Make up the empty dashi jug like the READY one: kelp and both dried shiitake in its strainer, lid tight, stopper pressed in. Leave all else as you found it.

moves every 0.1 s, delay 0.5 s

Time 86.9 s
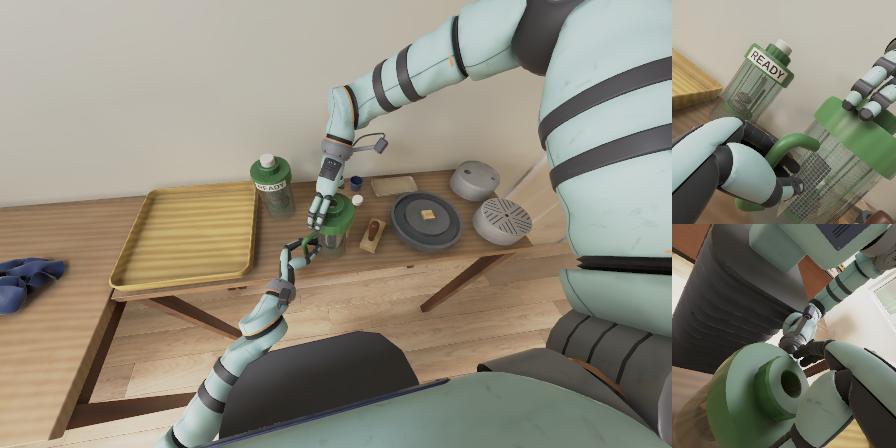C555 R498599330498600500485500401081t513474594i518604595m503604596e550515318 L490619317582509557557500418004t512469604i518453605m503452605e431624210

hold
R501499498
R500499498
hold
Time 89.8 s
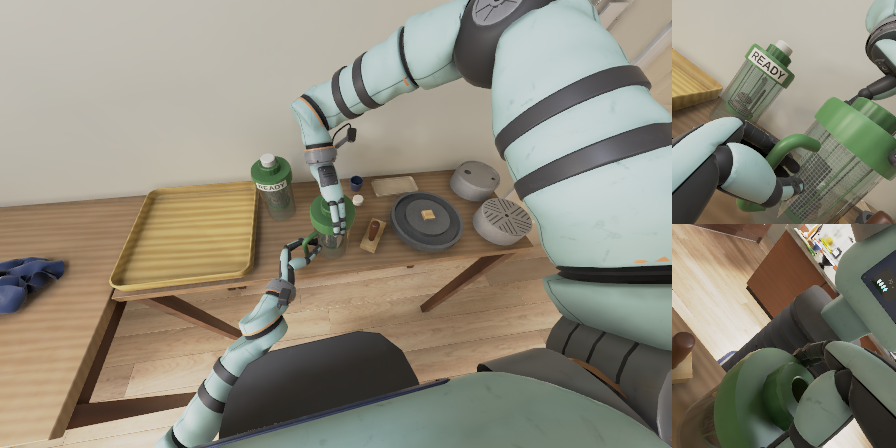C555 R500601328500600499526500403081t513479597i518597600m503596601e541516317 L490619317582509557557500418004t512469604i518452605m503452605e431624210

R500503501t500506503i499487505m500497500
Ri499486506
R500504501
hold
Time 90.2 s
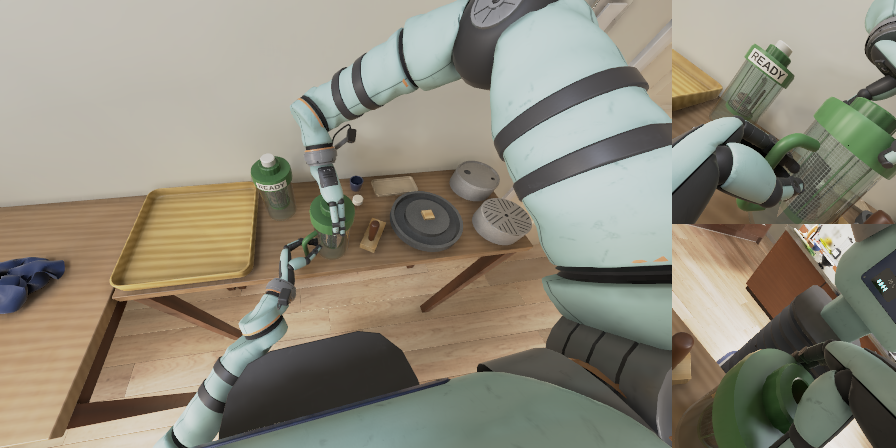C555 R500601329500600499526499403081t513475595i519599600m504592605e540517318 L490619317582509557557500418004t512469604i518452605m503452605e431624211

R500504501501510500500m500496501
R500503501501528500500t499501500
R500503501501540501500
R500504501501544501500
R501504501501545500500t499502501i499486505
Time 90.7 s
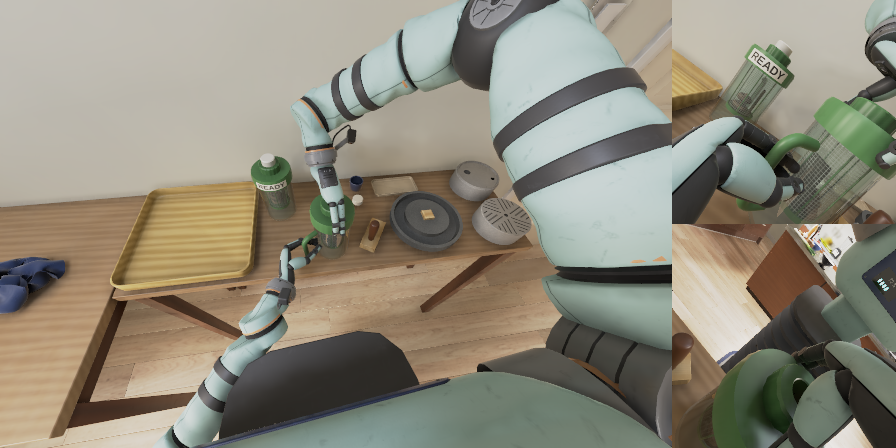C555 R500602329500600499526499403081t513479597i519597601m503591604e540517318 L490619318582509557557500418004t512469604i518452605m503452605e431624211

R501504501501545500500
R501504501501545500500t500503502i499485506m501494501
R501504501501545500500
R501504500501545500500t500504502i498485505m501493501
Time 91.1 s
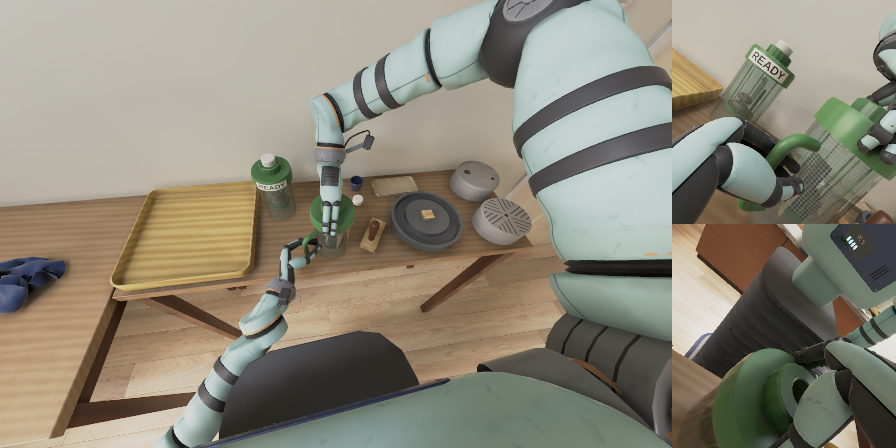C555 R500602329500600500474500403081t513479597i519597601m503590605e552516319 L490619318582509557557500418004t512469604i518452605m503452605e431624211

R502504500501546500500
R502504500500545500500t501505502i498483506m500492501
R502504500500545500500t502506502
R502504499501545500500t502507503i498483506m500491502
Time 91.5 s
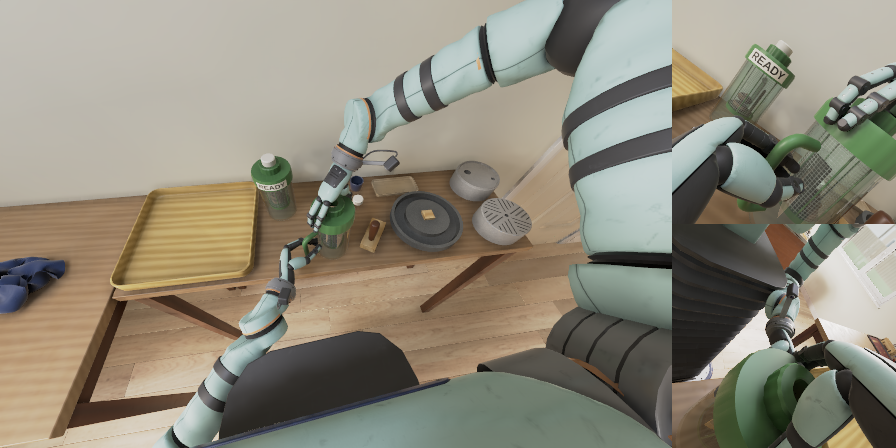C555 R500602329500600500420500440081t512480598i519597601m504591605e565512317 L490619318582509556557500418004t512469604i518452605m503452605e431624211

R502504499501545500500
R502504499500540500500t501509503i498480506m501491501
R503504498500532499500
R502504498500526499500t501512504i499480506
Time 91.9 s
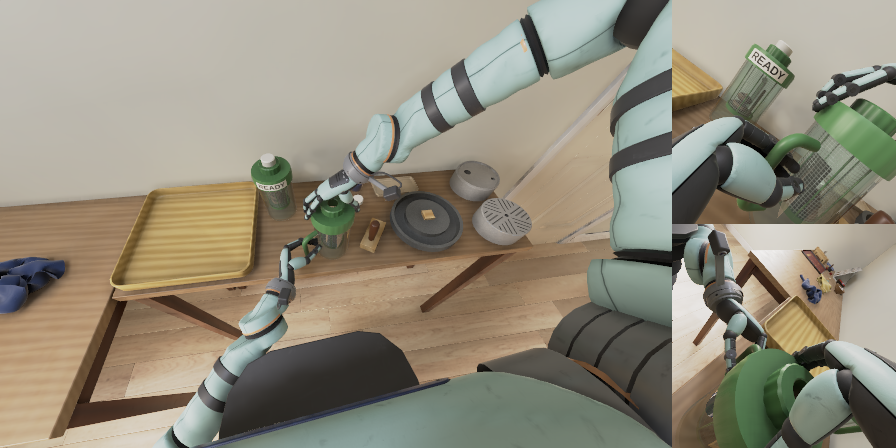C555 R499602329499600500400499504081t512480598i519596601m503590605e568504312 L490619318582509557557500418004t512469604i518452605m503452605e431624211

R502504498500525499500t501512504m501490501
R501504498500525500500
R500504498500524500500t501514504i498478506m501489501
R500504499500524499500
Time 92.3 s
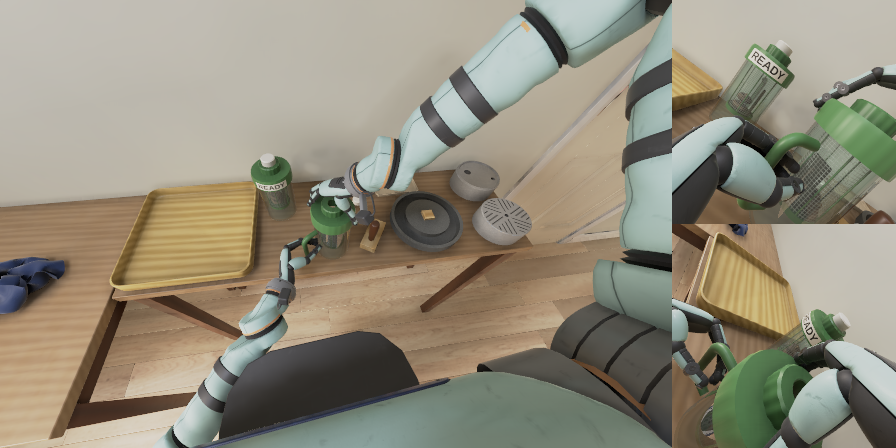C555 R500602329500600501419499558081t512480598i518594602m503590605e562499309 L490619317582509557557500418004t512469604i518452605m503452605e431624211

R500504500500525499500t503516505i498477506m501488501
R500504500500525500500 Li500502500
R500504500500525500500t506518506i497476506m501487501
R500504501500522500500 Li499504499
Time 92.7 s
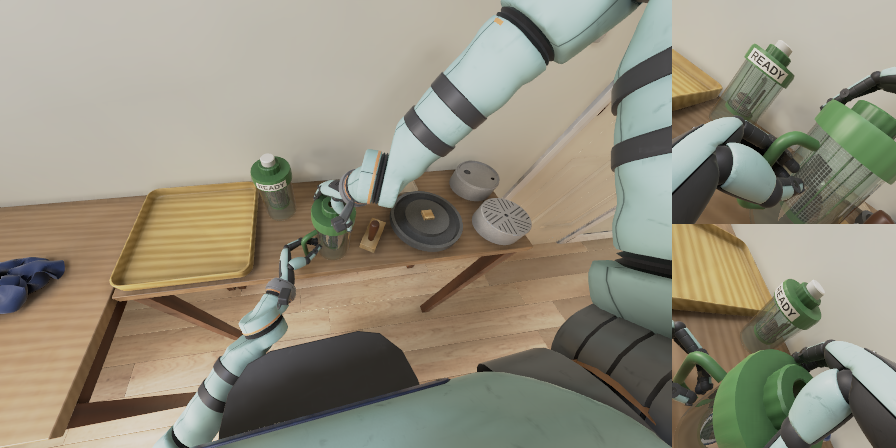C555 R500602329500600501445499583081t511481598i519595602m503589605e555498309 L490619318582509557557500418005t512469604i518451605m503452605e431624211

R500504501500516500500t510520506i496475506m500486501 Li499505499
R501499500500495500500t506527508i498474506m500489501 L501499500i499506499
Li500506498
Rt502528507i498472506m501488501
